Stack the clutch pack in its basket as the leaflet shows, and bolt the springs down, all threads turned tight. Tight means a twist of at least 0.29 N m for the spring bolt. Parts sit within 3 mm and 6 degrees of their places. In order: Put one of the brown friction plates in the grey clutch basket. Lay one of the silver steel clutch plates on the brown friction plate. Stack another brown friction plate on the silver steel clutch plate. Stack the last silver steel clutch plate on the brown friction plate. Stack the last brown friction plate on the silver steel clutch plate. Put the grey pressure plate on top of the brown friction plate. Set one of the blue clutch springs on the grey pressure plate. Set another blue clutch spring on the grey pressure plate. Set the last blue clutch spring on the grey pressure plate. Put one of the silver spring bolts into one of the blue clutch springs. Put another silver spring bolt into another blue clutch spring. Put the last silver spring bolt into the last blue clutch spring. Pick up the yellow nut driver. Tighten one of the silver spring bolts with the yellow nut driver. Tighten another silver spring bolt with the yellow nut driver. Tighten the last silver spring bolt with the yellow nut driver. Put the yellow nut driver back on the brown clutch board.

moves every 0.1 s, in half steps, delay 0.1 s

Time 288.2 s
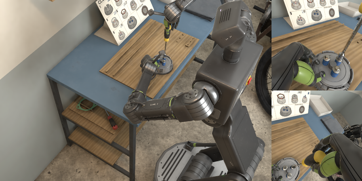C551 R543790587500600501518499598022t510528624i522565626m504565626r488558622l472561609e600718599 L532842577552576540560502420011t519472624i517436625m507456573r490459565l479461559e502800464

Rt511532487i499483494
Rt512532487
hold
hold
hold
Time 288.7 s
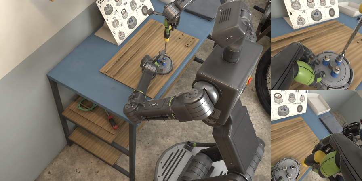C551 R543790587500600501518499598022t511528624i522565626m503565626r488558622l472561609e600717599 L532842577552576540560502420011t519472624i517436625m507456573r490459565l479461559e502800464

R501498497500518500500t513532487
R502498499500530500500
R499498498500522500500
Rt516532487i497483494m501485494
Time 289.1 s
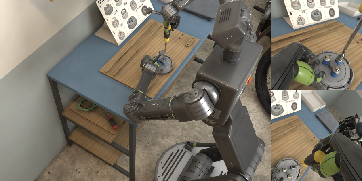C551 R543790588500600501531499595022t509528624i523564625m503566626r488558622l472561609e598718598 L532842577552576540560502420011t519472624i517436625m507456573r490459565l479461559e502800464

R501498497498504501500
hold
Rt518533487
R501498497500504500500
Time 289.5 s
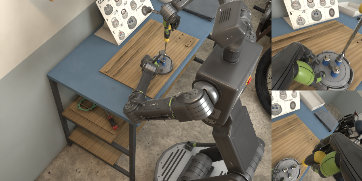C551 R543790587499600501531500595022t509528624i521564625m504566626r488558622l472561609e598718598 L532842577552576540560502420011t519472624i517436625m507456573r490459565l479461559e502800464

R501498497500510500500t519533486
R502498499499516498500
R502498499499514498500
R501498497500508500500t521533486
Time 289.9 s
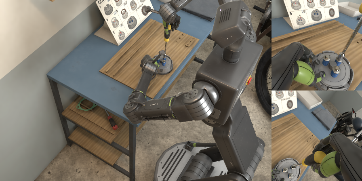C551 R543790588500600501537499593022t511528624i521564625m504566626r488558622l472561609e596718598 L532842577552576540560502420011t519472624i517436625m507456573r490459565l479461559e502800464

hold
hold
hold
R502498499500468500500e521496506
R502498499500440500500
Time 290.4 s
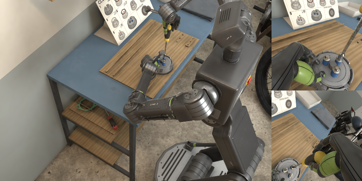C551 R543790587500600501535499594022t516528624i521564625m504566626r488558622l472561609e598717598 L532842577552576540560502420011t519472624i517436625m507456573r490459565l479461559e502800464

R501498497500456500500t510532487
R499498498500484500500
Rt503531487
hold
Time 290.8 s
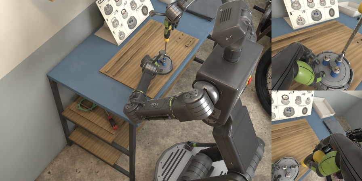C551 R543790588500600500507500600020t523529624i520565625m503563626r488558622l472560609e603718600 L532842577552576540560502420011t519472624i517436625m507456573r490459565l479461559e502800464

Rt501523492i500486495m501491496
Rt501508498i500495499m500497499
Rt501499500i500501500m500501500r500501500l500501500
Rt501497500i500503500m500503500r500504500l500504500
Rt501496500i500505500m500505500r500506500l500506500
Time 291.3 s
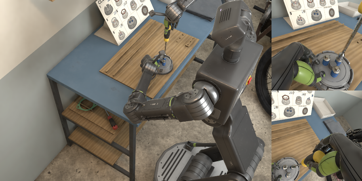C551 R543790588500600500508500600024t523526624i520566626m503564626r488558622l472561609e603718600 L532842577552576540560502420011t519472624i517436625m507456573r490459565l479461559e502800464

R501498497t496493500i500509500m500509500r500514500l500509500
Rt494495500i500505500m501507499r500510500l500510500
Rt494498500i500501500m501503499r500508500l500508500
Rt496500500
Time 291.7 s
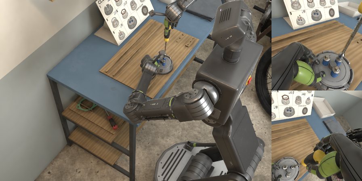C551 R543790587500600500508500600037t520521624i520574626m503572626r488570622l472570610e603718600 L532842577552576540560502420011t519472624i517436625m507456573r490459565l479461559e502800464

Ri501499500r500501500
R502498499t498506500i501494500m500496500r500495500l500496500
Rt499505500
Rt499505500i500494500m500496500r500495500l500496500
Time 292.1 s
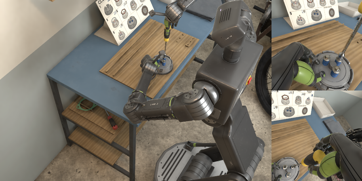C551 R543790588500600500508500600029t515525624i521568626m504570625r488569622l472571610e603718600 L532842577552576540560502420011t519472624i517436625m507456573r490459565l479461559e502800464

Rt500504500i500494500m500496500r500495500l500495500
Rt500499500i500499499m500496500r500495500l500495500
Ri500500499m500496500r500495500l500494500
Rm500496500r500495500l500494500
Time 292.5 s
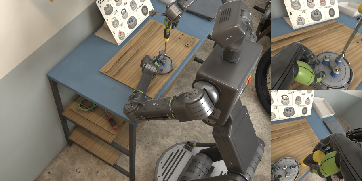C551 R544790588500600500508500600027t515524625i521567625m504565625r488563622l472566610e603718600 L532842577552576540560502420011t519472624i517436625m507456573r490459565l479461559e502800464

Rm500495500r500495500l500494500
Rt500505499i500499500m500500499r500499500l500499500
Rt501511498i499496499m500500499
Rt501515497i499494499m500499499
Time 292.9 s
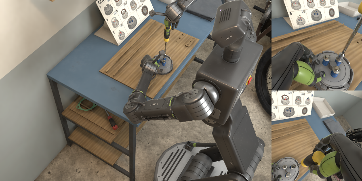C551 R544790588500600500508500600025t515525624i521566625m504565625r488560622l472562610e603718600 L532842577552576540560502420011t519472624i517436625m507456573r490459565l479461559e502800464

Rt501512497m500496499
Ri500493499m500495499
Rr500499500
Ri500493498
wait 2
R499494498t501513497i500493498
R499488498
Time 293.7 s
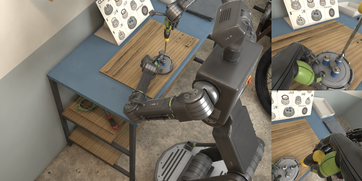C551 R544790588500600500508500600024t515526624i521566625m504564625r488560622l472562610e603718600 L532842577552576540560502420011t519472624i517436625m507456573r490459565l479461559e502800464

R499480498m500495498
R500474494
R499476477500492500500
R495484461500484500500
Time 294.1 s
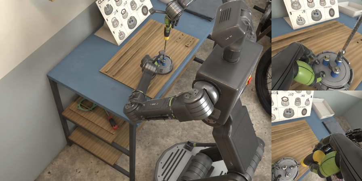C551 R543785586500600500506500600024t515526624i521566625m503564625r488560622l472562610e603716599 L532842577552576540560502420011t519472624i517436625m507456573r490459565l479461559e502800464

R493492456500482500500t501515496i499492498
R493496460500476500500t501517496i499490498m501494498e490488491
R496498476500446500500t501519495i499489497e532500506
R499496492502414499500e579522528
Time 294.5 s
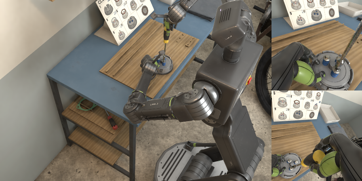C551 R541785578500600500481500598023t515527624i521566626m504564625r488560622l472562610e604714598 L532842577552576540560502420011t519472624i517436625m507456573r490459565l479461559e502800464

R504498501500398500500m500493497e607546535
R504498501500394500500
R502498499502396499500
R499498498502400499500e591556511
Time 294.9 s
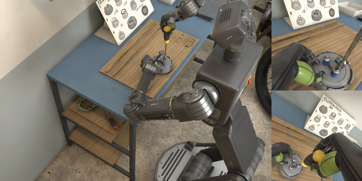C551 R542785578500600500424500565023t515527624i520566625m504564625r488560622l472562610e621722604 L532842577552576540560502420011t519472624i517436625m507456573r490459565l479461559e502800464

R500498500500408500500
R500496500500414500500
R500498500500416500500
R498498501498418501500
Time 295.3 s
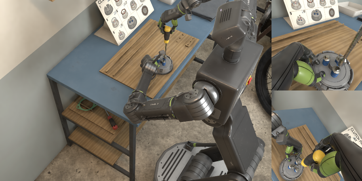C551 R542785578501600501400501496023t515527624i520566625m504564625r488560622l472562610e637734605 L532842577552576540560502420011t519472624i517436625m507456573r490459565l479461559e502800464

R497498499498420501500e490530508
R499498498501440502500
R501500497500472500500
hold
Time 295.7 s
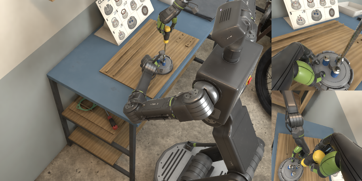C551 R542785578500600500411500455023t515527624i520566625m504564625r488560622l472562610e636738606 L532842577552576540560501420011t519472624i517437625m507456573r490459565l479461559e502800464

R501498497500500500500
hold
hold
hold
